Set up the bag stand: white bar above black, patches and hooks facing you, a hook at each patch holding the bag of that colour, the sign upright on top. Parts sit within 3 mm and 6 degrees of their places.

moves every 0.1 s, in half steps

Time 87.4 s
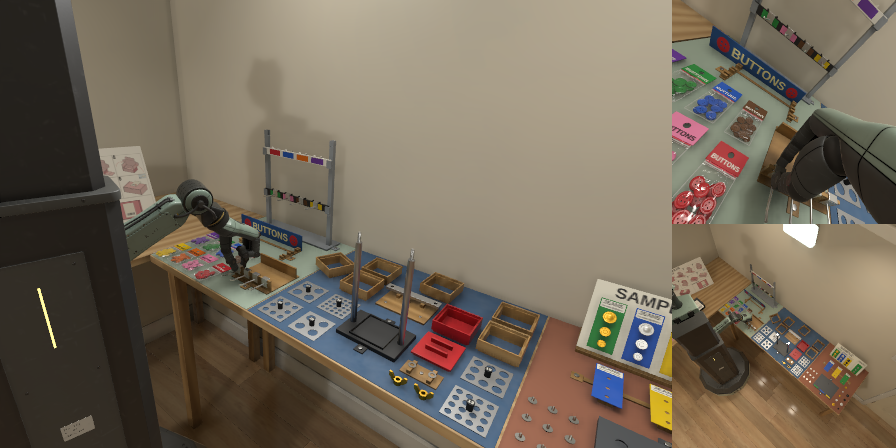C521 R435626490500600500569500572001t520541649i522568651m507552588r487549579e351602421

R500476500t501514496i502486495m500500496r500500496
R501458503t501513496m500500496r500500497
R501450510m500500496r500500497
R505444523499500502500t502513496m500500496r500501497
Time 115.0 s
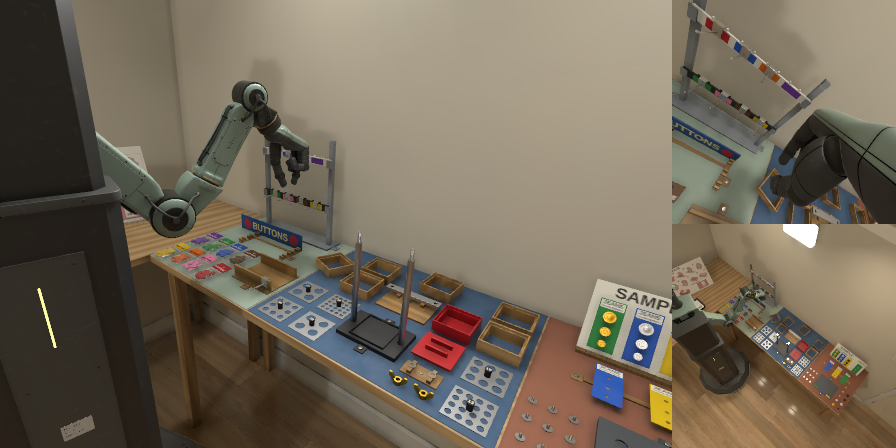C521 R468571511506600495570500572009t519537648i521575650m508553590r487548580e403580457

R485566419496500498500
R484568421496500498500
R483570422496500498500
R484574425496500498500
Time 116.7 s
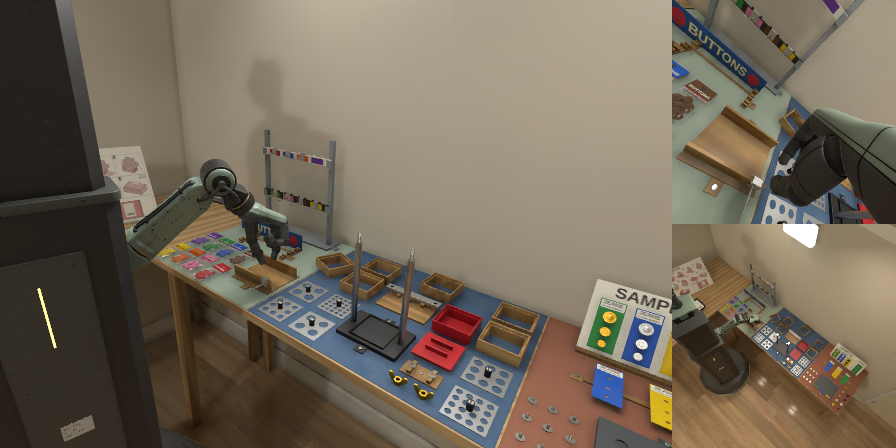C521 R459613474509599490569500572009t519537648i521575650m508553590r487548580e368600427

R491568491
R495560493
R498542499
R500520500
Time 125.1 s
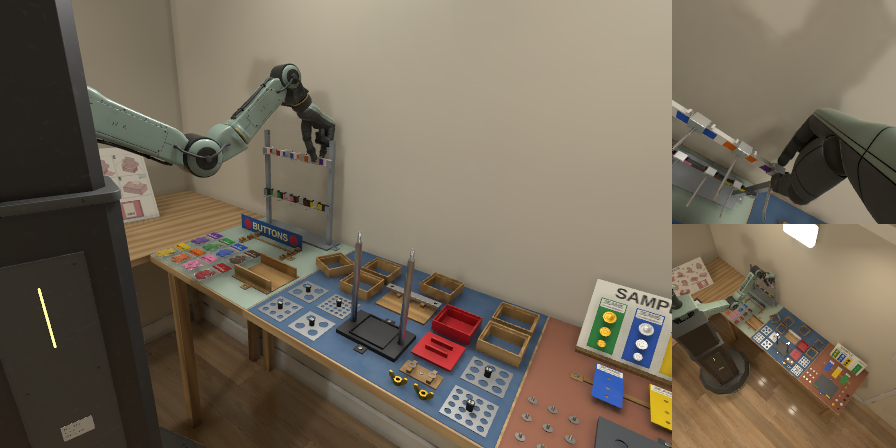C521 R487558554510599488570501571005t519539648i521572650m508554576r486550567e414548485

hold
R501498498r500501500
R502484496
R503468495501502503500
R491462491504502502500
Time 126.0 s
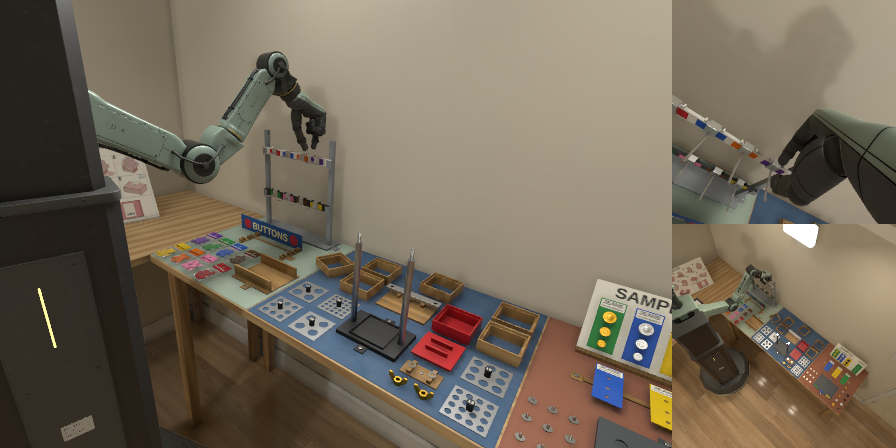C521 R480549551512599495571496571007t519538648i521574650m508553579r486550570e411553483

R412510470512502495500r500499506
R410528473514502496500m499501505r500500504
R410544478513500498500m500500503r500501503
R415560485513500498500m500500503
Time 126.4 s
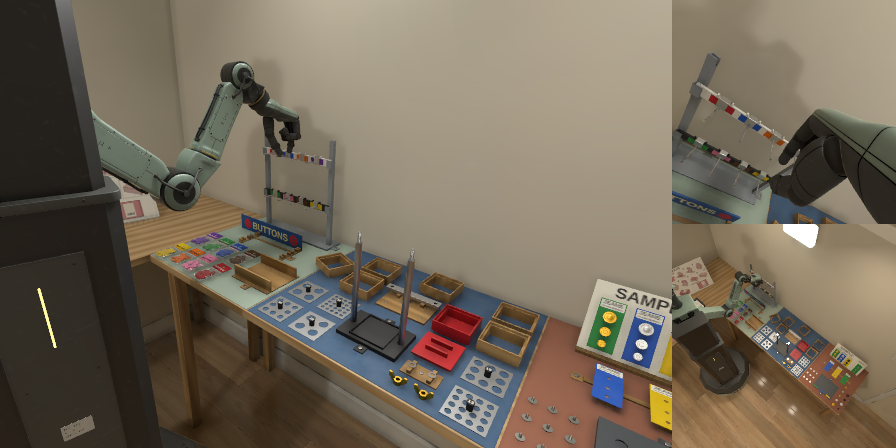C521 R458554544516598506571484569008t519537648i521576650m508552587r486548579e398571477

R424574493514500496500r500500501
R436584500514500496500m500501502
R450590504514500496500
R462594511514500496500
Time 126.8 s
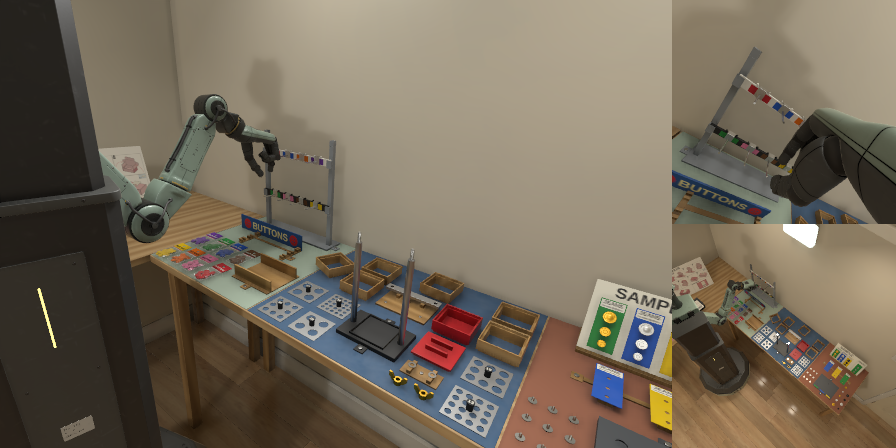C521 R444572545520596517570474566008t519537648i521576650m508553589r486548580e381587463

R473600517514500496500
R481600522511500497500
R489600524511500497500
R497598526512500495500
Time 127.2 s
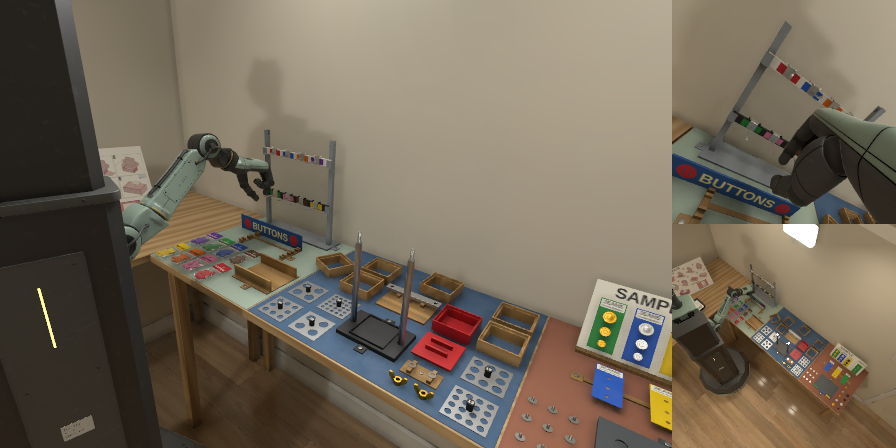C521 R440591549522594524569467564008t519537648i521576650m508553590r486548580e370595450

R504596527512502495500
R508580523511502497500
R507556517
R506530510503500499500
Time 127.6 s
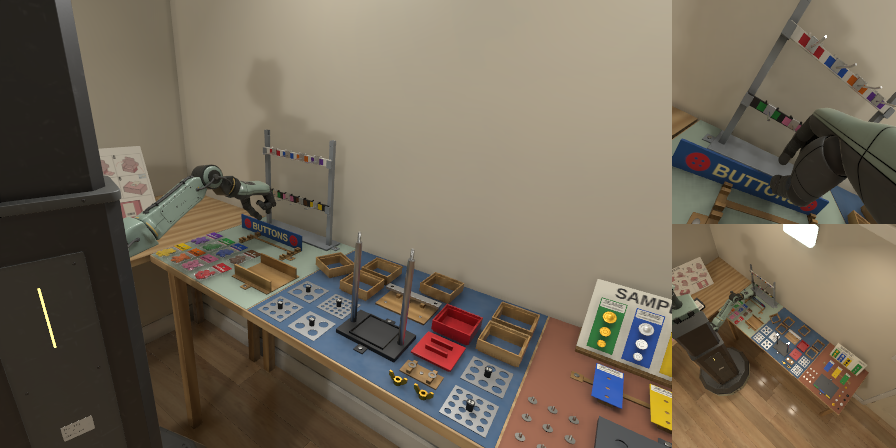C521 R441610554525592531569461561008t519537648i521576650m508553590r486548580e366597445

hold
hold
hold
R502502501t500499500i500501500
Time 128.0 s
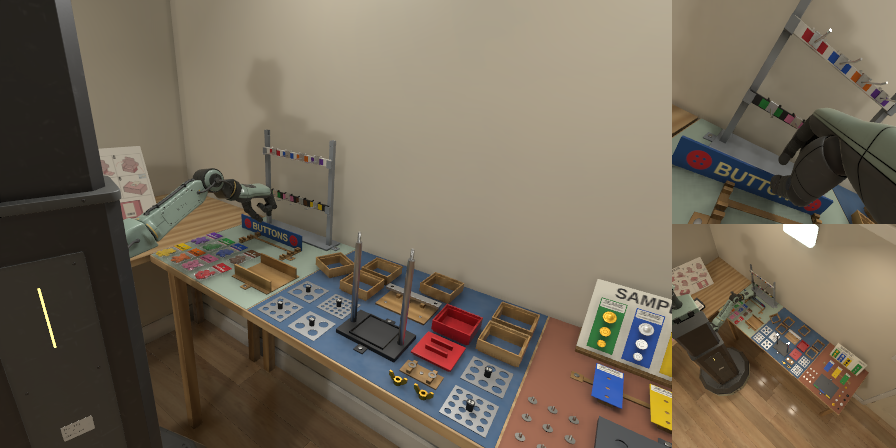C521 R441612555525591532569460561008t519537648i521576650m508553590r486548580e366597445

R507514508t500502501i500498501
R512528516t500503501i500497501
R515538519t500501500i500498500
R515542519t501505499i501494499m500500499r500500499
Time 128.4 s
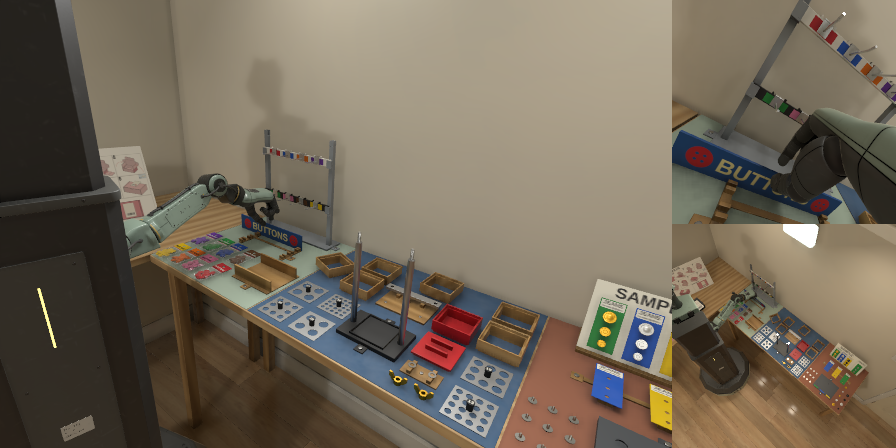C521 R444618558525592532569460561005t519539649i521573651m508553590r486548580e367597447

R508538514t500502500i500499500m499500500r500500501
R503528504t500501500r500500501
R500514500i500501500
hold
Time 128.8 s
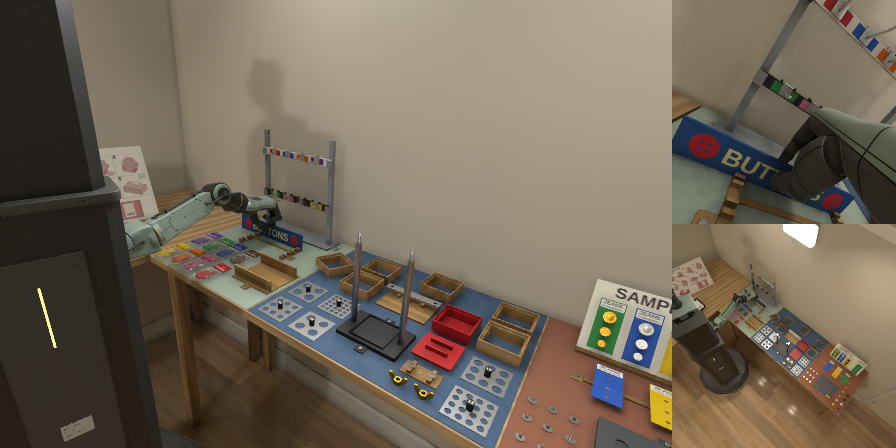C521 R445624560525592532569460561003t520541649i521572650m507553590r486548580e368597448

R500500500
hold
hold
hold
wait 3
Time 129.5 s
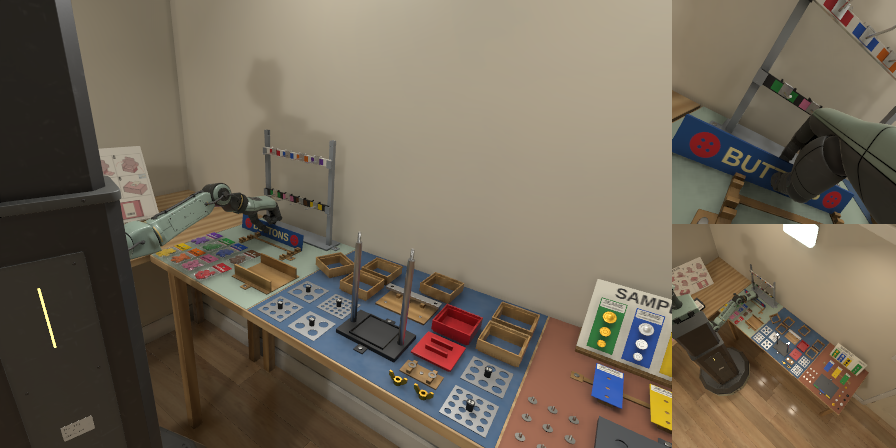C521 R445625560525591532569460561003t520540648i521571650m507553590r486548580e368597448

Rt500503500i500497500
Rt500504500i500496500
Rt500504500i501495500
Rt500504500i501495500
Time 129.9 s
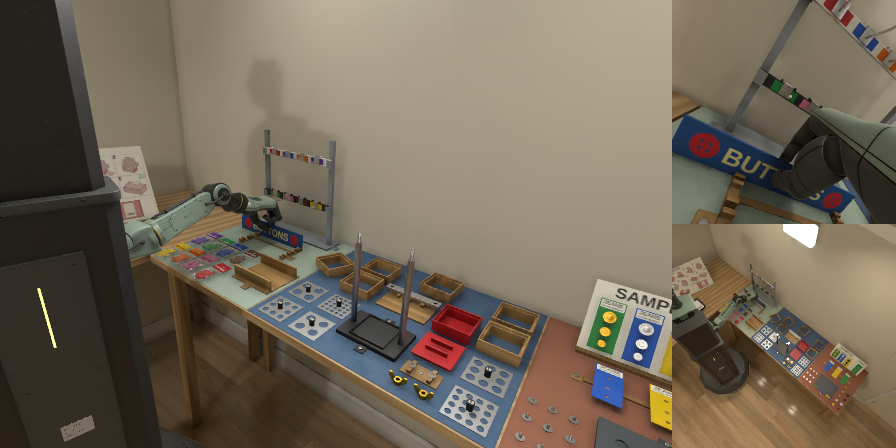C521 R445624560525591532569460561000t520544649i522567650m507553590r486548580e368597448

R497500501t500499500i501495500
Rt500505498i500494498m501499499r500500499
R500500500t501513496i501489495m501500496r500500496
Rt502519493i503485492m500500496
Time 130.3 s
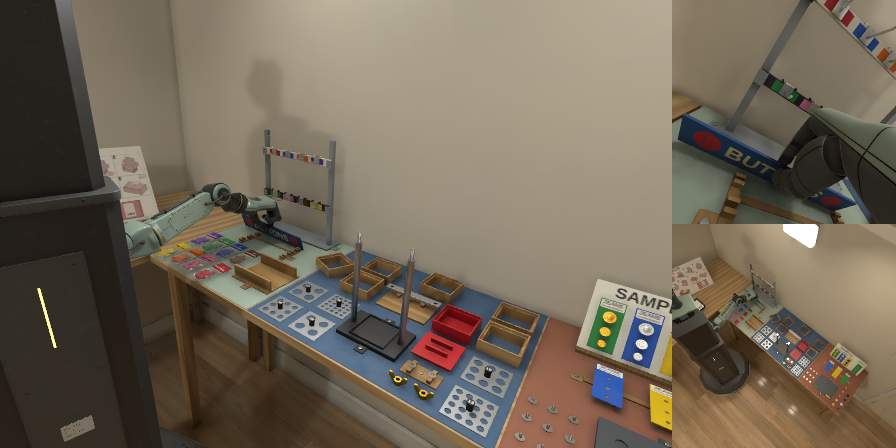C521 R445625560525591532569460561000t519545648i522564650m508553588r486548579e368597448

R500490500i503485493m500500496r500500496
R498474499t502516494i503484493m500500496r500500497
R492462489m500500496r500500497
R481460476m500500496r500500497
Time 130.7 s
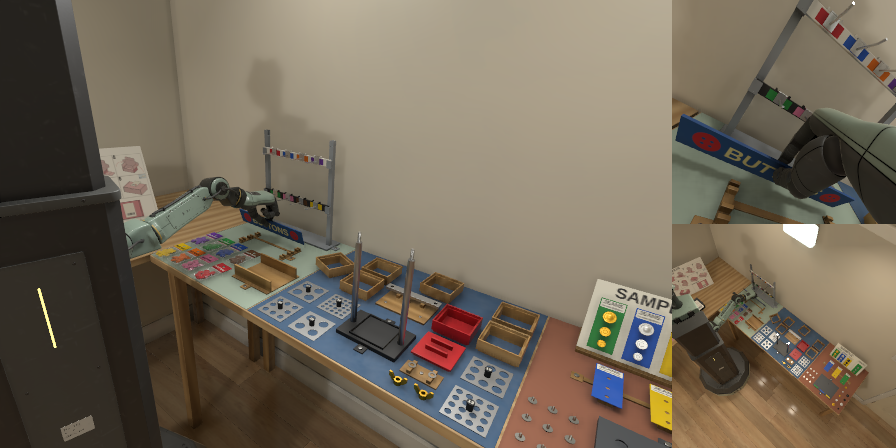C521 R443619558525591532569460560000t519547648i523564649m508553582r486548574e367597447

R479456472m500500496r500501497
R485448478
R489434483m500500497r500501497
R494416485496500503500
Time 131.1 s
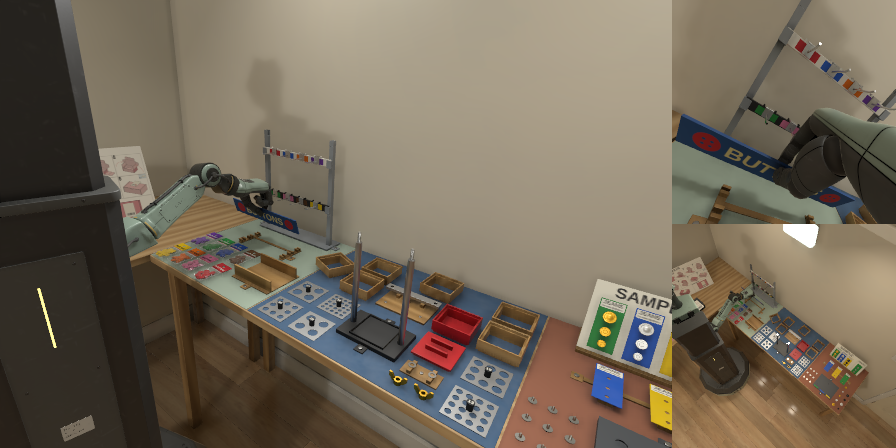C521 R440605553525591532569460560000t519547648i522564649m508553578r486550570e366598445

R498402487494500503500m500501497r500501497
R503396490494500503500
R507394495493500505500
R513396498491500504500r500502499
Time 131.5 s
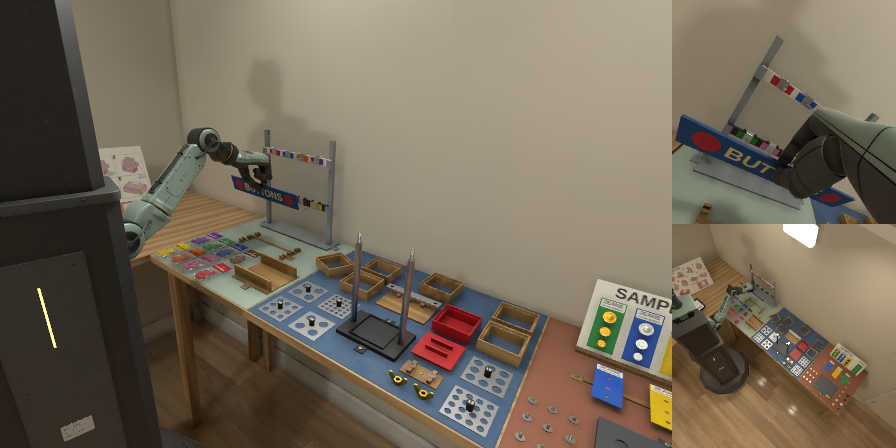C521 R441583551522594527570465562000t519547648i522564649m508554576r486550568e372594454

R517396502491500504500
R519396506492500507500
R522398510492500507500
R527400513490500506500
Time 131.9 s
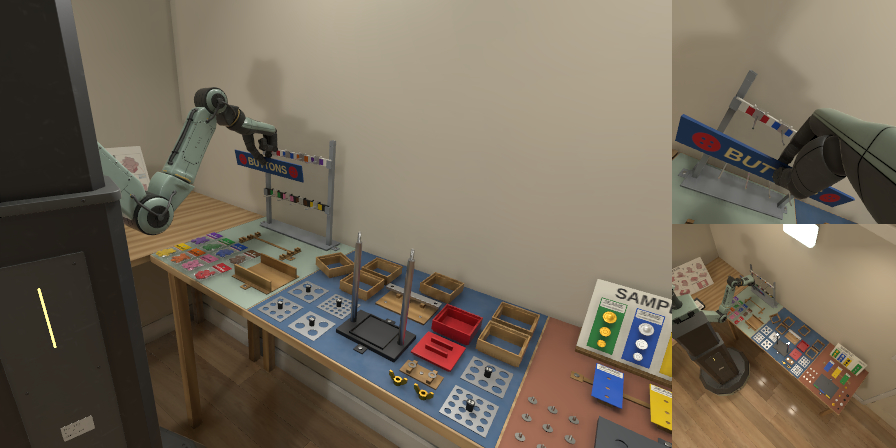C521 R445560553518596521571472564000t519547648i522564649m508554576r486552567e384582470

R533402518490500506500
R538404523490500506500
R542408527491500504500
R547412535491500504500
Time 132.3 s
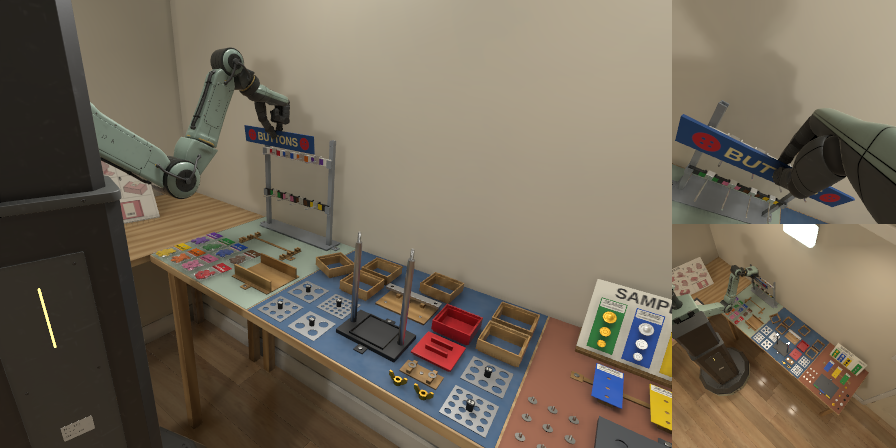C521 R452542557514598515572479566000t519547648i522564649m508554576r486552567e398563486

R553422540490500506500
R556434547490502506500
R552454547494502503500
R538478539496500503500
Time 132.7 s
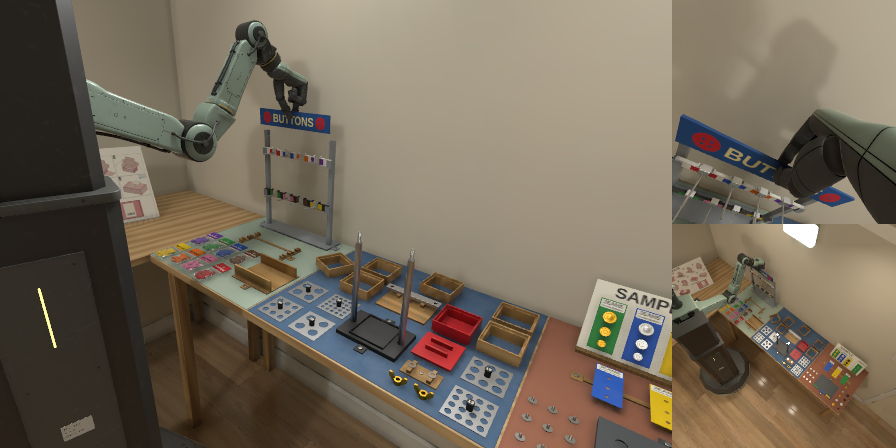C521 R465527567509599506573489567000t519547648i522564649m508554576r486552567e407541496

R522496526
R509500509501500498500
R502502501
hold
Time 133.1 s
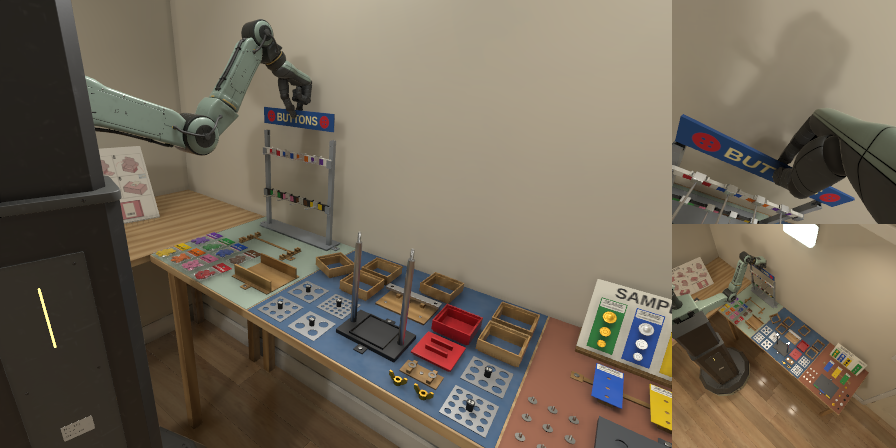C521 R467527570509599506573490567000t519547648i522564649m508554576r486552567e409537497

hold
hold
hold
R500502500
hold
